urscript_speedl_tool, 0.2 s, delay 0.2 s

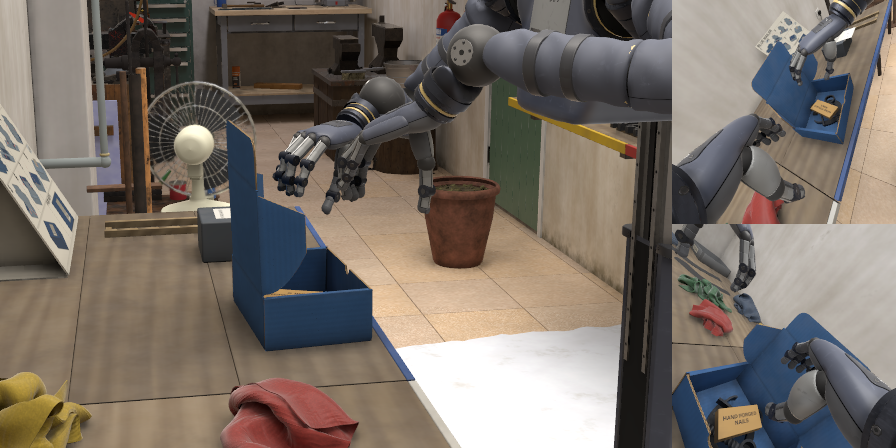R -36 362 1608, -32 88 -36, -54 -48 -69, 64, tips 15 7 124, 21 86 125, 4 86 125, -13 87 122, -27 88 110. L 68 315 1400, -8 100 4, 87 9 -49, 79, tips 15 0 124, 21 -94 125, 4 -94 126, -13 -95 122, -27 -94 107. Base. Camera 1372, 0 24 97, 100 0 0

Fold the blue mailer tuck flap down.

speedl(in_tool([0.003, 0.011, -0.020, -0.12, -0.04, 0.12]), a=5) # right
rq_move(86) # right
set_thumb([0.000, 0.000, 0.000]) # right
set_index([0.000, 0.000, 0.000]) # right
set_middle([0.000, 0.000, 0.000]) # right
set_ring([0.000, 0.000, 0.000]) # right
set_little([0.000, 0.000, 0.000]) # right
speedl(in_tool([0.000, 0.000, 0.000, 0.00, 0.00, 0.00]), a=5) # left
rq_move(44) # left
set_thumb([0.000, 0.000, 0.000]) # left
set_index([0.000, 0.000, 0.000]) # left
set_middle([0.000, 0.000, 0.000]) # left
set_ring([0.000, 0.000, 0.000]) # left
set_little([0.000, 0.000, 0.000]) # left
set_base([0.000, 0.000, 0.00])
